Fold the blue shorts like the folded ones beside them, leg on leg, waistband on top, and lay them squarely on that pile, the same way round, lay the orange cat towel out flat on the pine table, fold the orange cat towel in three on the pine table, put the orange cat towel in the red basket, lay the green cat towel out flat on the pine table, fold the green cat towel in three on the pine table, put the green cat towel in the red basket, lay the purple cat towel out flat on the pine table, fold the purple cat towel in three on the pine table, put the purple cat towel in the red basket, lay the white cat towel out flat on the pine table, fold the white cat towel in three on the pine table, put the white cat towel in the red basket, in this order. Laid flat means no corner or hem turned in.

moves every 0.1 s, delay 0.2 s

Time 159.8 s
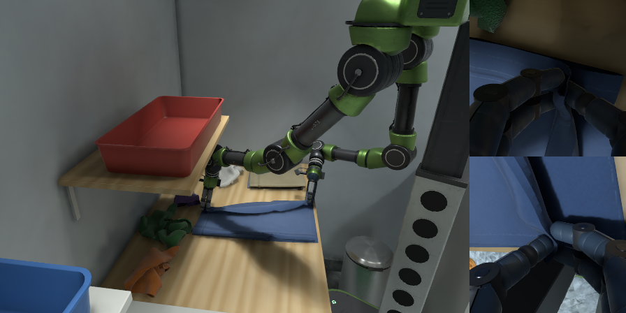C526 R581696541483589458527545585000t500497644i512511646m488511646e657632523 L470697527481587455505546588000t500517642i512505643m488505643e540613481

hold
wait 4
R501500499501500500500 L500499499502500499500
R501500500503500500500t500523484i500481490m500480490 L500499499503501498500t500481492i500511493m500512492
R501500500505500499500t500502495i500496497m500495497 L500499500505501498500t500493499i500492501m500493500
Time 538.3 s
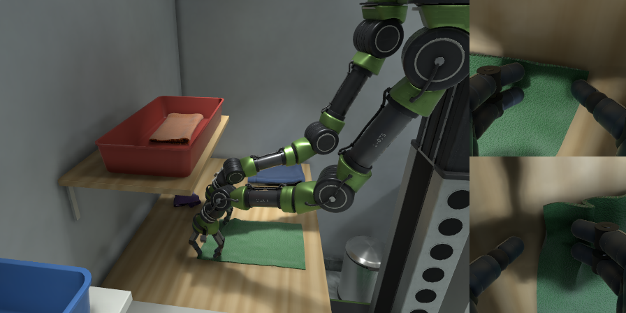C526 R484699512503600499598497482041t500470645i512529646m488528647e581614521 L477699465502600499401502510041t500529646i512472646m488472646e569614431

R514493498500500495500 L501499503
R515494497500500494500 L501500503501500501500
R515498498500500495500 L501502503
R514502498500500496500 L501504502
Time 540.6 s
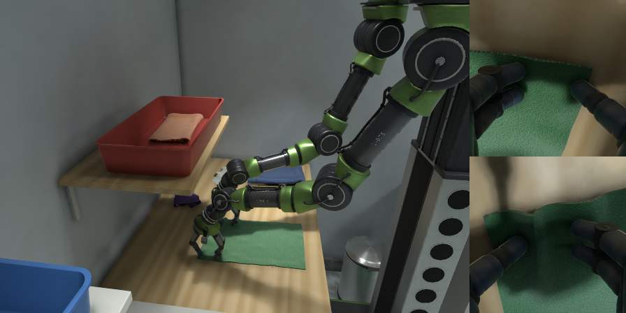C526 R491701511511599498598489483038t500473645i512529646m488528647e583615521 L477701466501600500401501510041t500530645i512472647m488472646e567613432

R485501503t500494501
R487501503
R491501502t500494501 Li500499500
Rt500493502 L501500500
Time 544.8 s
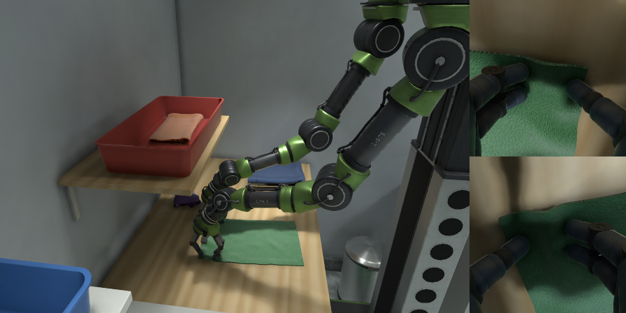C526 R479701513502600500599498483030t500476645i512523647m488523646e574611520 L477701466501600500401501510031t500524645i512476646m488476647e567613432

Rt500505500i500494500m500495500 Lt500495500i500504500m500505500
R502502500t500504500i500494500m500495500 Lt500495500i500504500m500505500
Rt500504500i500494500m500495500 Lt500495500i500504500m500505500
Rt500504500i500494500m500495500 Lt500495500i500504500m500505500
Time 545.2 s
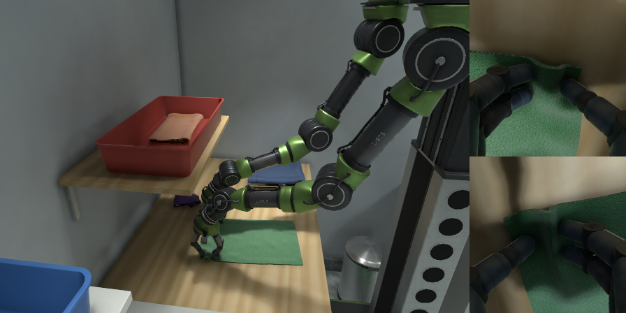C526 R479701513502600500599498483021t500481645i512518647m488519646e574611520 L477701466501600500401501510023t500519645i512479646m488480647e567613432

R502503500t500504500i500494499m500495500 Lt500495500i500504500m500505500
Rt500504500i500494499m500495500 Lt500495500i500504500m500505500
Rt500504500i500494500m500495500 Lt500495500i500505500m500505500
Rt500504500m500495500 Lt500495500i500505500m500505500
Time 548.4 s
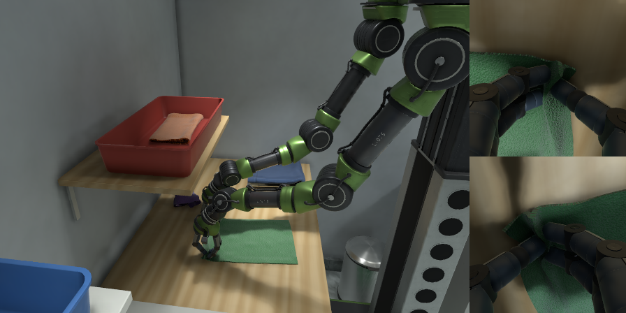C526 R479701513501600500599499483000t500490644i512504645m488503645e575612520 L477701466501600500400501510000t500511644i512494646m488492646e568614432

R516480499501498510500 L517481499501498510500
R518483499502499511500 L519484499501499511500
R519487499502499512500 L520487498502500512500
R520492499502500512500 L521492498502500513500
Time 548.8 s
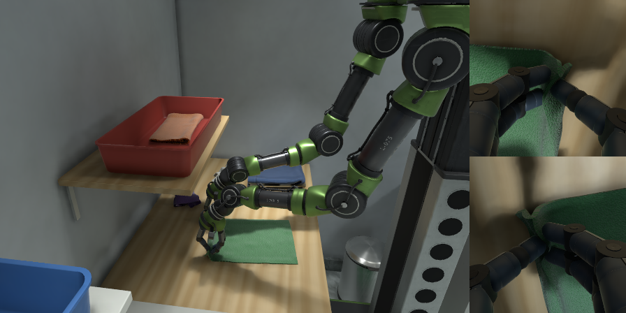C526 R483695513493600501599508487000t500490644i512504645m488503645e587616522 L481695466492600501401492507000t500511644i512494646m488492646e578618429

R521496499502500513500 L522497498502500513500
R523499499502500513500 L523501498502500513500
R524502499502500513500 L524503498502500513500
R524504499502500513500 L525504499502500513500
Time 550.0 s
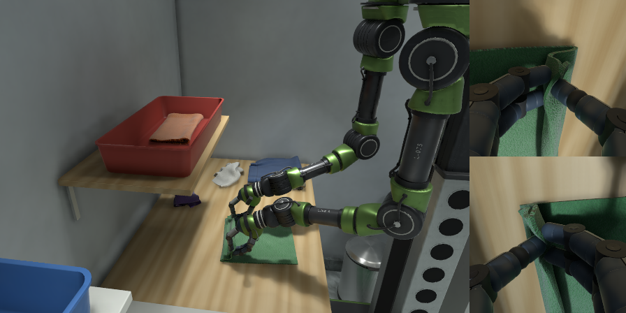C526 R503697512453588507587547489000t500490644i512503645m488503645e622622527 L502697465453588506412453505000t500511645i512495646m488493645e607622413

L503502500500500501500
R501500500
hold
hold
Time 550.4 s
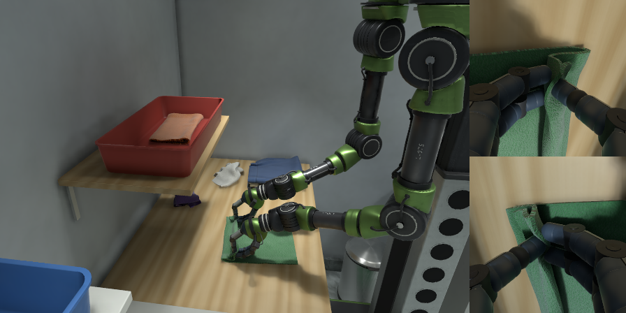C526 R505699512451587506586549490000t500490644i512503645m488503645e622622527 L504699465451587507413451505000t500511645i512495646m488493645e608622413

hold
R502499500 L503499499
R503499500 L505499499
R505498500 L509498499
R506498500 L510498499
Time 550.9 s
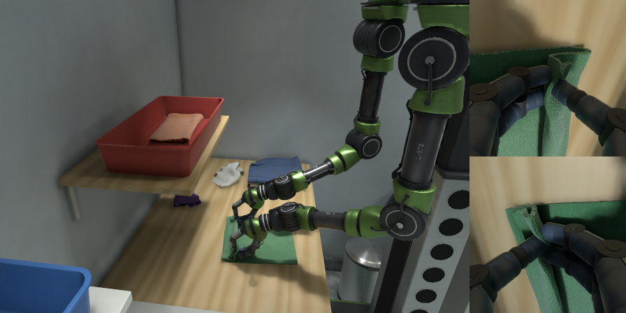C526 R505699512451587506586549490000t500490644i512503645m488503645e623622527 L504699465451587506413451505000t500511645i512495646m488493645e608622413

R506498500 L511498499
R506498500 L510498499
R505498500 L509498499
L506499499
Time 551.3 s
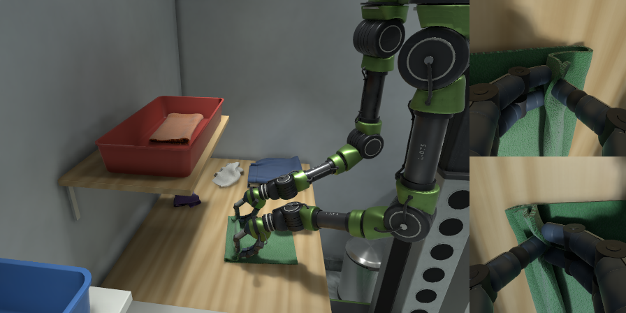C526 R506698512451587506586549490000t500490644i512503645m488503645e624622528 L507698465451587506413451505000t500511645i512495646m488493645e610621411

L504499499
hold
hold
hold
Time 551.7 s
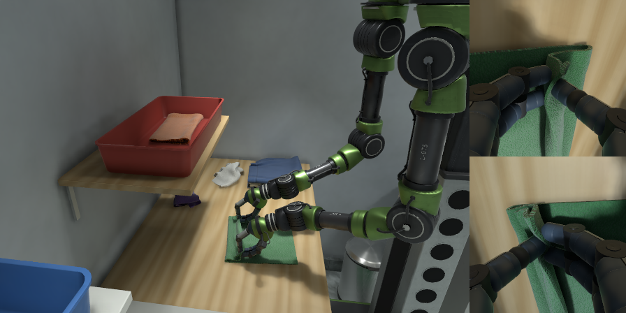C526 R507698512451587506586549490000t500490644i512503645m488503645e625622528 L509698465451587506413451505000t500511645i512495646m488493645e611621410

R502499500t500525485i500482490m500482490 Lt500474484i500521488m500520490
Rt500509494i500499497m500499497 L502499500t500490494i500504496m500504497
R502498500t500488500i500518501m500518501 Lt500511500i500484500m500485501
R502498500t500481502i500525502m500525502 L503498500t500518501i500477501m500479501
R503498499t500478503i500526502m500526502 Lt500521502i500476501m500478501
Rt500487502i500514501m500515501 L502498500t500513501i500486500m500487500
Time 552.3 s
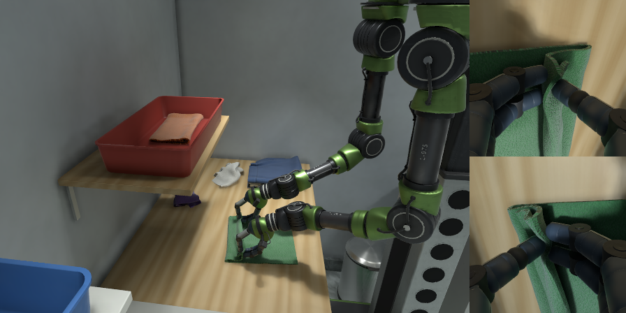C526 R508698512451587506586549490007t500486643i512511645m488511645e626621528 L509698465451587506413451505010t500514644i512488646m488487646e611621410

R503499499t500495500i500505500m500505500 L502498499t500504500i500495500m500495500
Rt500500499 L503498499i500501500
R502498500t500501500i500499500 Lt500499500i500501500m500501500
R502498500m500499500 L503499500
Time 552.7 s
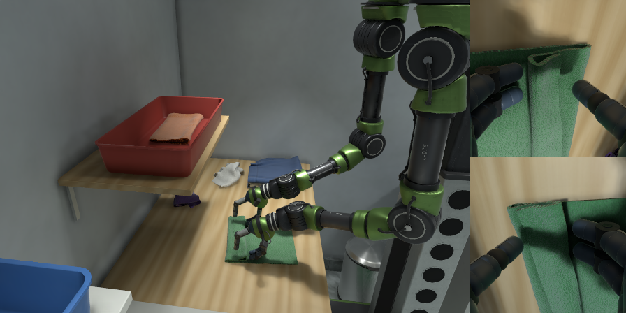C526 R508697512451587506586549490043t500470646i512530647m488530647e626621528 L510697465451587506413451505043t500531645i512470646m488471646e611621409

R503498500 L502499500
L502498500
R502498499 L502498500
R502498499
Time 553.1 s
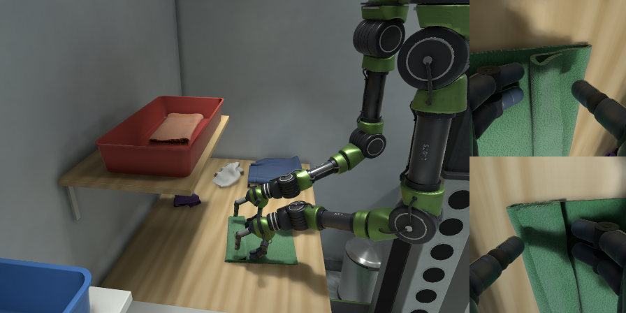C526 R509697512451587506586549490041t500470646i512529647m488529647e627621528 L510697465451587506413451505042t500530645i512471646m488471646e612621409

L502499500
hold
hold
hold
R500497501501500498500t500504500i500495500m500496500 L500497499500499498500t500496500i500504500m500504500
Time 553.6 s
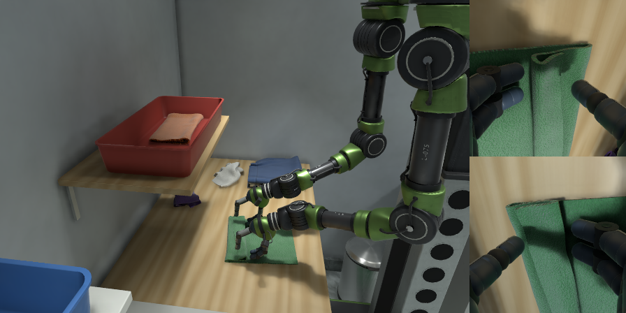C526 R509697512451587506586549490041t500470646i512529647m488529647e627621529 L511697465451587506413451505042t500530645i512471646m488471646e612621409

R500495501501500496500t500512500i500488500m500488500 L500495499500499495500t500488500i500512500m500512500
R498492501500499492500t500512500i500488500m500488500 L498492500500498492500
R498491500500498489500t500503499i500497499m500497499 L498491501500498489500t500497500i500501500m500501500
R496491500500497487500t500514495i500489497m500489497 L496491501499497488500t500491497i500507498m500507498
R496493500500497487500t500504499i500497499m500497499 L496493500499498487500t500497500i500503500m500504500
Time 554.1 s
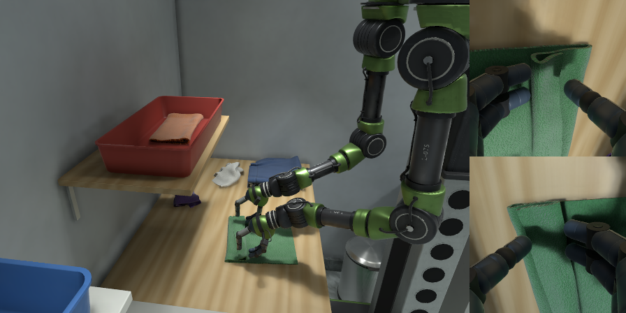C526 R509696512455589507588546490024t500479646i512520647m488520647e627621528 L511696465455589506411455504025t500521645i512480647m488479647e612621409

R494495500499498487500t500515494i500488496m500488496 L495495501499498487500t500491497i500508498m500508498
R493497500498498486500t500497502i500501501m500500501 L494497501499499486500t500482492i500515495m500515495
R492498500498499486500t500505499i500495499m500496499 L493498502498500486500t500499500i500501500m500501500
R490499500498499486500t500493504i500505503m500505503 L491498502498500486500t500492497i500507498m500507498
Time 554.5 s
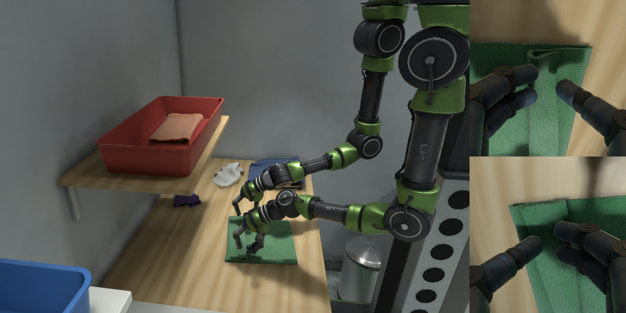C526 R507693512470595505595530493004t500491642i512511644m488512644e621622526 L509693465470595504405470501011t500513643i512486645m488486645e608622413

R488499499498500486500i500503502m500503502 L490499502498500486500t500511505i500493503m500493503
R487499500498500486500 L489500501498500486500t500508504
R487499500498500487500 L489500502498500487500
R488500500498500487500 L490500501498500487500
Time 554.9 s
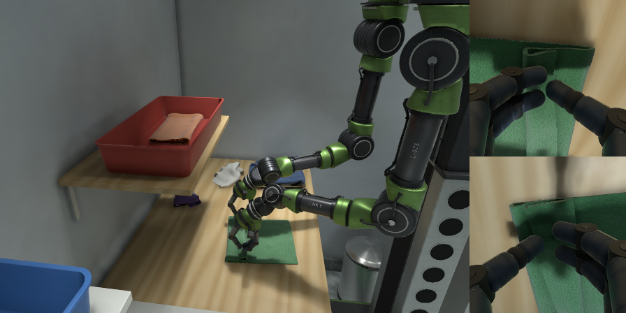C526 R504693512484599503598516493010t500487645i512514646m488514646e613622525 L506693465484599502401484501000t500507641i512491644m488491644e602622417

R490500500498500487500 L491499501498500487500
R491501501498500487500 L492500501498500486500
R493505501498500487500 L494504501498500487500
R494509500498500489500 L495509501498500489500
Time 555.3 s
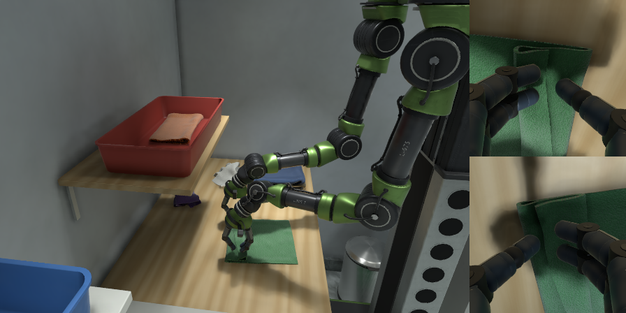C526 R500694512500600501600500493013t500484645i512515647m488515647e602620523 L503694466500600500400500502013t500516646i512485646m488485646e593621422

R497512500499500491500 L497512500499500492500
R499512500499500494500 L499512500499500494500
R500510500 L500510500
R500507500500500498500 L501508500500500498500
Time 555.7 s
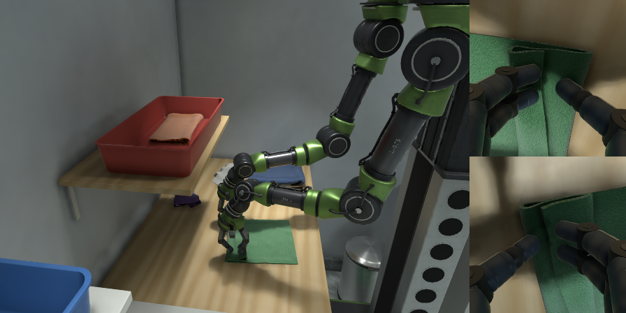C526 R498696512514599499599486493013t500484645i512515647m488515647e591618522 L501696466514599498401514502014t500516646i512485646m488485646e585619427

R501504500500500499500 L500505500500500499500
R501502500
hold
L501500500
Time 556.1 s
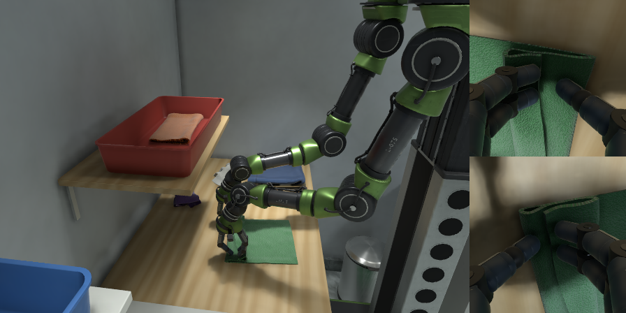C526 R498699512518598498598482493013t500484645i512515647m488515647e588617522 L501699466517598498402518502014t500516646i512485646m488485646e582619428

Lt500501500m500500501
Rt500499500 Li500500501
R501500500
R501501500 L501501500
R501502500 L501502500
hold
Ri500501500m500501500
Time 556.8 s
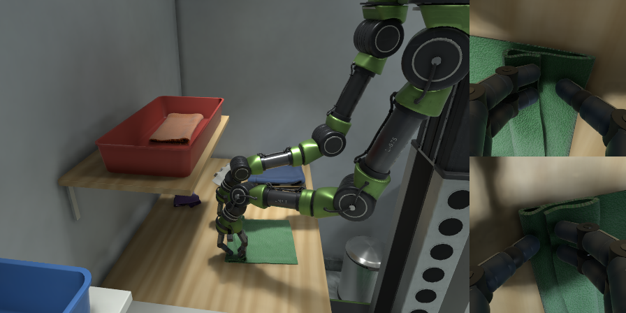C526 R498700512518598498598482493013t500484645i512515647m488515647e588617522 L501700466518598497402518502013t500516645i512485647m488485647e582619428

L501500500t500502501
Lm500499500
Ri500501500
hold
Rt500498501
Lm500499500
Li500500499
Rt500494500i500505500m500505500 Lt500506500i500496499m500495499
R502501500500500501500t500484500i500515500m500516500 L503501499500500501500t500516500i500486499m500485499
R504501500500500503500t500473499i500527499m500527499 L504501499501500503500t500527499i500475499m500474499
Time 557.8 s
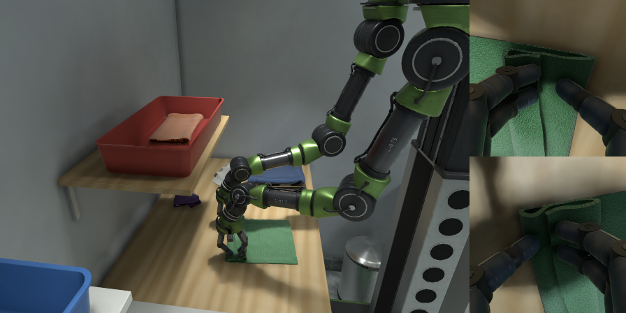C526 R498700512517598498598482493014t500484646i512515646m488515646e588617522 L501700466518598497402518502014t500516645i512485647m488485647e582619428

R506501499501500504500t500468498i500536498m500536498 L505500499501500504500t500537498i500465498m500465498
R506501499501500504500t500476499i500540495m500540495 L506500500501500504500t500543495i500460496m500464497
R506501499501500503500t500488500i500533494m500533494 L506501500500500503500t500537494i500479499m500483500
R505501500500500503500i500514498m500514498 L505502499500500503500t500526494i500496501m500497501
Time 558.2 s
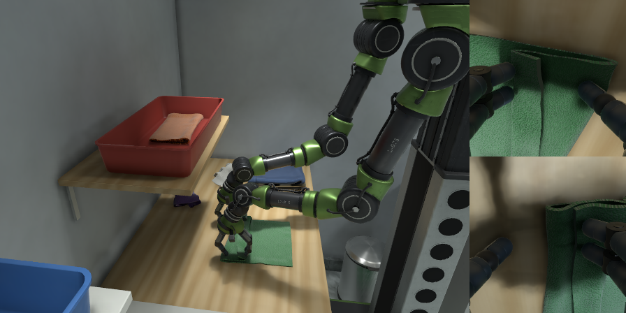C526 R499701512514599499599486493081t500451645i512550645m488550645e591618522 L502700466514599498401514502080t500549644i512452645m488452645e585619427

R505502500t500499501i500494503m500494503 L504501500t500513497i500506502m500505502
R505502500500500502500i500486505m500486505 L504500500500500502500t500503501i500506502
R506502499500500502500 L505500500500500502500t500496503
R506502499i500493502m500492502 L506501499t500491505
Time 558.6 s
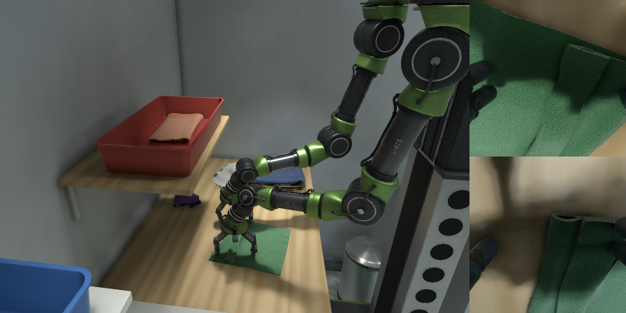C526 R500701512511599499599489493097t500447645i512561644m488561644e593618523 L503700466511599498401511502109t500573639i512447646m488448646e587620426

R506501499501500501500m500495501 L506501499501500501500t500488504
R506501500t500503500i500497500m500496500 L505501500501500501500t500486504
R506502500500500501500m500497500 L506501500t500485503
R506502500500500501500t500503500m500498500 L506502500500500501500t500486503
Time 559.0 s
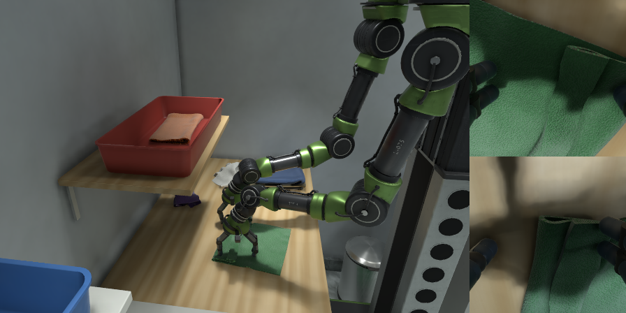C526 R502701512509600500599491493087t500446646i512551647m488551647e596619523 L505700466508600499400508502098t500564643i512449646m488449646e590620424

R506501499 L506502499t500488502
R506501499 L506502499t500490501
R506502499500500501500m500501500 L507501499500500500500t500492501
R505502500m500502500 L507501500
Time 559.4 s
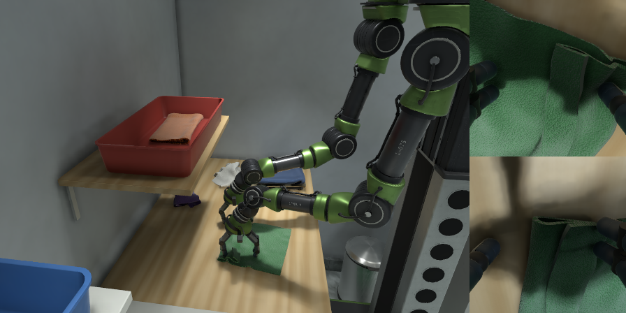C526 R503701512508600500599492493083t500449646i512550646m488548647e598620523 L506700466507600499400507502086t500552646i512449646m488449646e591621424

R506501500i500501500m500503500 L506502500
R506501499500500501500m500504500 L506502499t500498500
R506502499t500499500 L506502499500499500500t500499500
R506502499m500505500 L507502499t500499500
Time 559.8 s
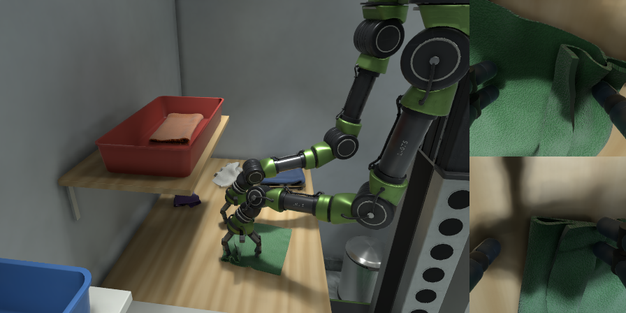C526 R504701512507600499599493492083t500449646i512550646m488548647e600620523 L507700466506600499400506502083t500549646i512449646m488449646e593621423

R506502500501500501500i500501500 L506501499500500500500t500501500
R506502500m500505500 L506501499
R506501500 L506502499
R505501499i500501501m500505500 L505502500t500500499
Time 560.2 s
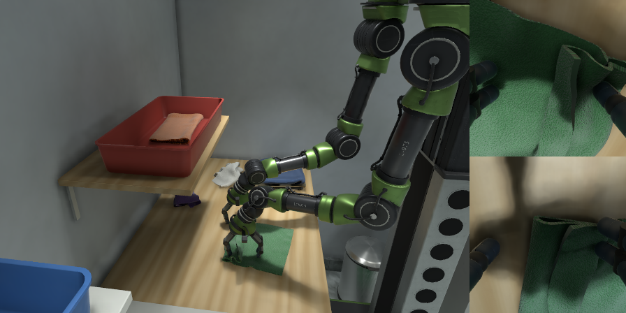C526 R506701512506600500600494492085t500448646i512551646m488550646e602620523 L509700466505600499400505502085t500550646i512449646m488449646e595621422

R504502500500500501500
R503502500 L503501500t500499500
hold
Lt500499501
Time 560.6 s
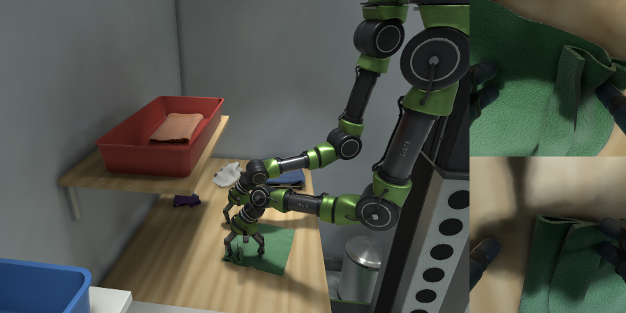C526 R507701512506600500600494492086t500448646i512552647m488551646e603621523 L510700466505600499400505502086t500552645i512449646m488449646e595621422

hold
L502502499
Ri500499500
hold
Rm500503501
hold
R502500500 L502499500
R502495500i500499499m500502500 L502495500
R503489500 L502489500
R503481500 L501481500
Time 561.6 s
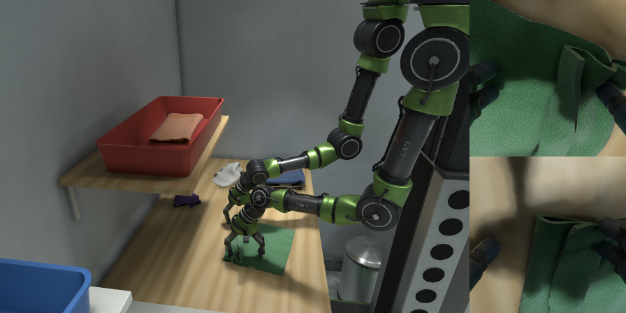C526 R507701512506600500600494492086t500448646i512551647m488552647e603621524 L510700466505600499400505502087t500552646i512449646m488449646e595621421

R505477499m500501500 L499477500
R508477499i500501501m500499500 L498477500t500501500
R510482498m500498500 L497481500
R509487499 L497486500
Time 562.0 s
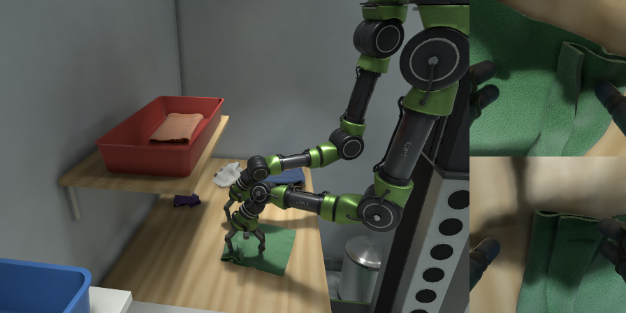C526 R508696512505600500600495492086t500448646i512550646m488553647e606621524 L510695466505600499400505502086t500551646i512449646m488449646e596621421

R507492499 L498491500
R505496499
hold
L501499500
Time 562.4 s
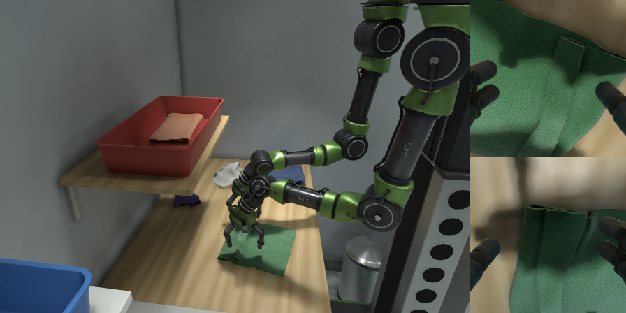C526 R511691511505600500600495492086t500448646i512551647m488552647e610621524 L509690466506600499400506502086t500552646i512449646m488449646e596621421

hold
R500499500
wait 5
L499500498500501501500t500493499i500509500m500509500
L498501495500502502500t500489499i500512500m500513500
L496504492501504503500t500489500i500512500m500513500
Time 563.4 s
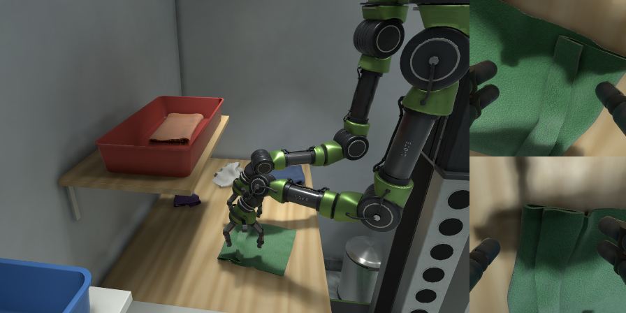C526 R511691511506600500600494492086t500448646i512551647m488552647e610621524 L509690466506600499400506502086t500552646i512449646m488449646e596621421

L495506490501505504500t500492500i500506500m500506500
L496510491501505504500t500491500i500507500m500507500
L498512493501505504500t500497500i500503500m500503500
L499514495i500501500m500501500
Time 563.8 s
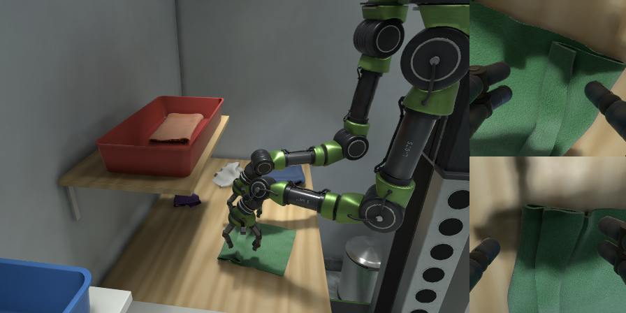C526 R511691511506600500600494492086t500448646i512551647m488552647e610621524 L507691464503600500400503506063t500541645i512460646m488461646e597622420

L500515496t500486497i500511498m500511498
R500499500 L501514498t500498500i500503500m500502500
L501512499t500490498i500508499m500508499
L501510499t500505501i500497501m500496501
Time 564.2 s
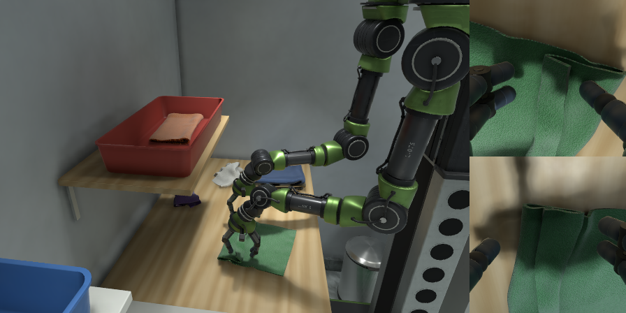C526 R511691511506600500600494492086t500448646i512551647m488552647e610621524 L507696462500600500400500510053t500535645i512465646m488465646e598622419

L500507500m500497501
hold
L501501500t500503501
hold
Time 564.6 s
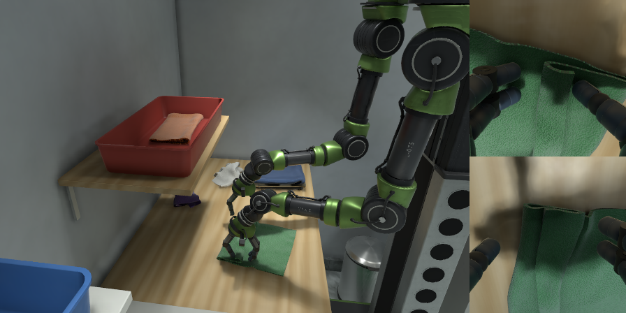C526 R511691511506600500600494492086t500448646i512551647m488552647e609621524 L506700462499600500400499510049t500533645i512467646m488467647e597622420

hold
Lt500495500i500505500m500505500
hold
Lt500495500i500505500m500505500
Lt500495500i500505500m500505500
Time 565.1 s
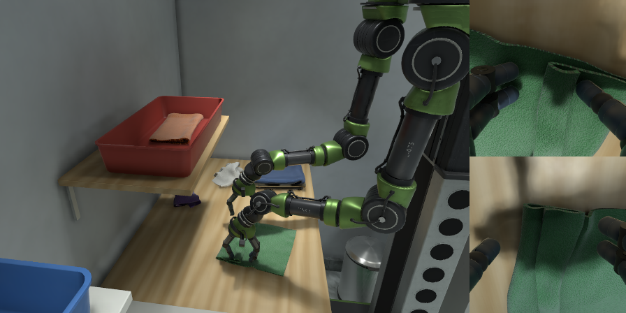C526 R511691511506600500600494492086t500448646i512551647m488552647e609621524 L506700462499600500401499510048t500533646i512468647m488468647e598622420

Lt500495500i500505500m500505500
Lt500495500i500505500m500505500
Lt500495500i500505500m500505500
Lt500495500i500505500m500505500
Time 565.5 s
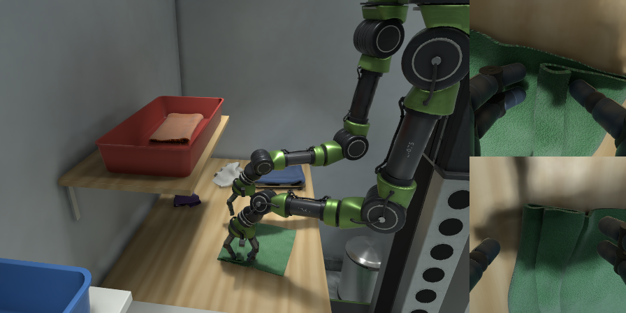C526 R511691511506600500600494492086t500448646i512551647m488552647e609621524 L506700462499600500401499510036t500527646i512474647m488474647e598622420

Lt500495500i500505500m500505500
Lt500495500i500505500m500505500
Lt500495500i500505500m500505500
Lt500495500i500505500m500505500
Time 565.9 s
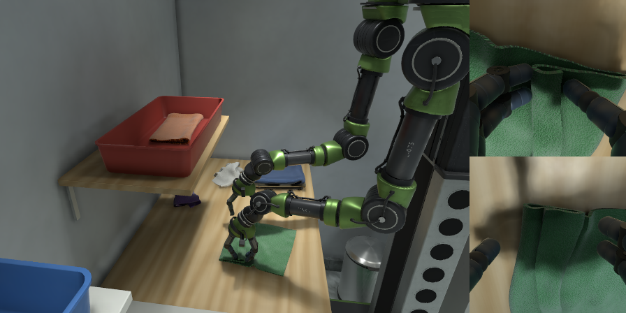C526 R511691511506600500600494492086t500448646i512551647m488552647e609621524 L506700462499600500401499510024t500521646i512480647m488480647e598622420

Lt500495500i500505500m500506500
Lt500495500i500505500m500506500
Lt500494500i500505500m500506500
Lt500494500i500505500m500506500
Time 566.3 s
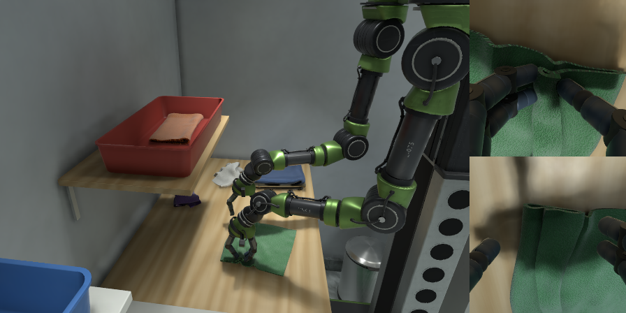C526 R511691511506600500600494492086t500448646i512551647m488552647e609621524 L506700462499600500401499510015t500517646i512485647m488485647e598622420

Lt500493499i500506499m500507499
Lt500498499i500507499m500508499
Li500507499m500509498
Li500507499m500503498
Li500507499
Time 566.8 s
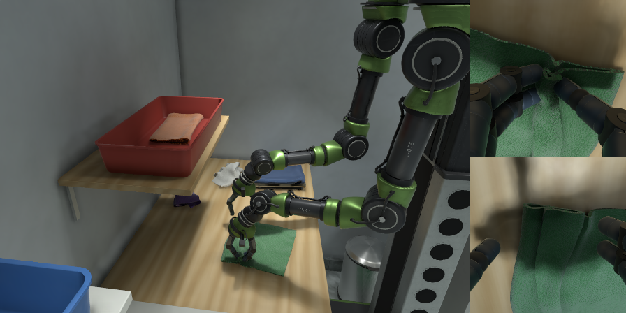C526 R511691511506600500600494492086t500448646i512551647m488552647e609621524 L506700462499600500401499510009t500515647i512488647m488488648e598622420

Li500508499
Lt500491496i500507497m500507497
Lt500479490i500516492m500517493
Lt500468482i500524486m500525488
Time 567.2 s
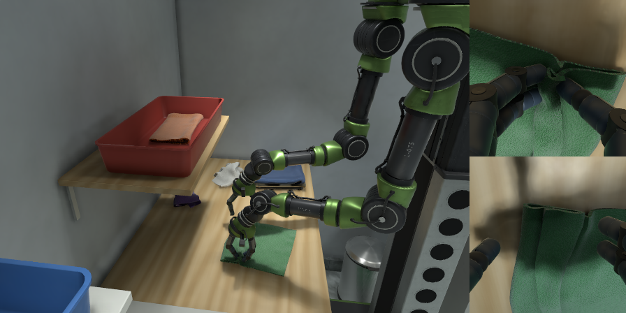C526 R511691511506600500600494492086t500448646i512551647m488552647e609621524 L507700462499600500401499510009t500517647i512491648m488489647e598622420

Lt500466479i500527484m500527485
Lt500468480m500526486
Lt500469481
L502500500i500525486
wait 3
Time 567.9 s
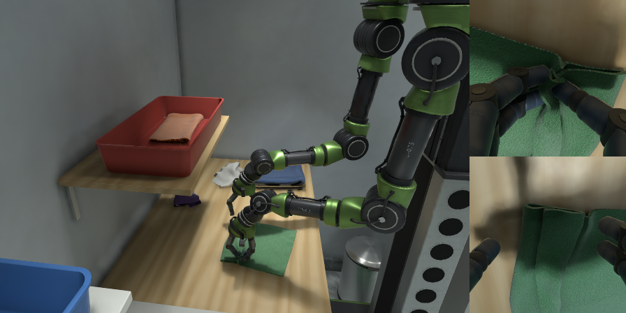C526 R511691511506600500600494492086t500448646i512551647m488552647e609621524 L507700462499600500401499510002t500512645i512493646m488492646e598622420

L502500499
hold
hold
hold
hold
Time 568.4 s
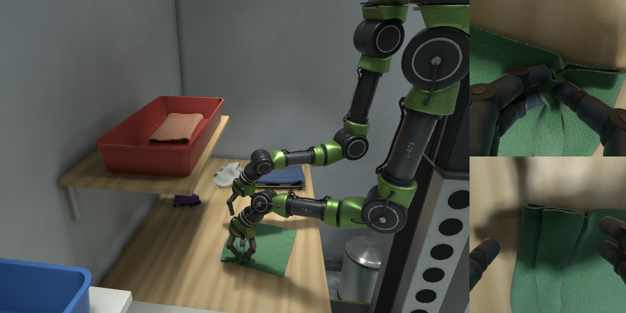C526 R511691511506600500600494492086t500448646i512551647m488552647e609621524 L507700462499600500401499510002t500512645i512493646m488493646e598622419

hold
L502500500
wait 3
L502500499
hold
hold
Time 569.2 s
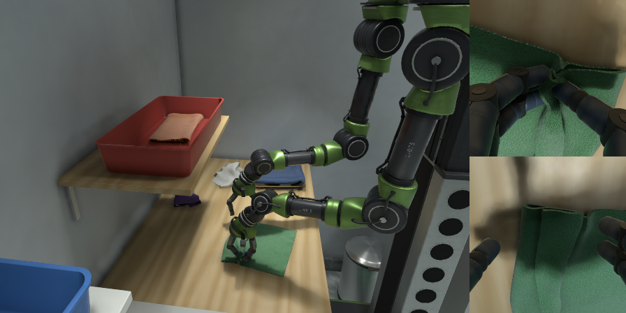C526 R511691511506600500600494492086t500448646i512551647m488552647e609621524 L507700462499600500401499510002t500512645i512493646m488493646e598622419

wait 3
L501497500
L502495500
L503491500
L503489499
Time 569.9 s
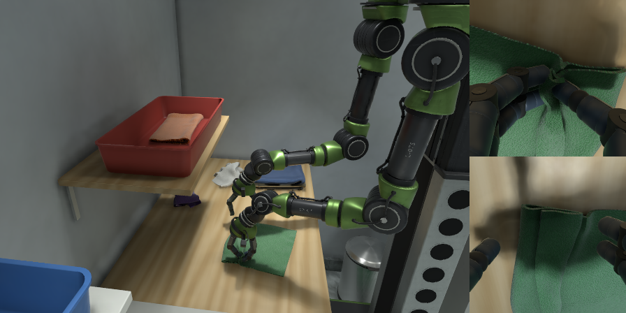C526 R511691511506600500600494492086t500448646i512551647m488552647e609621524 L508700461499600500401499510002t500512645i512493646m488493646e599622419

L504487499500500502500
L505487499500500503500
L506488499500500505500
L506490498501500506500
